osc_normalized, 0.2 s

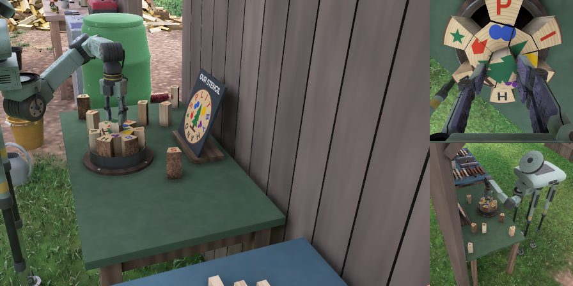R 524 -157 174, -1 -1 -100, 71 -70 0, 44. Base. Camera 232 -1570 775, 40 80 -44, 90 -43 4

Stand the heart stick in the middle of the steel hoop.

[0.000, 0.002, -0.127, 0.000, 0.000, 0.000, 0.36, 0.000, 0.000, 0.000]
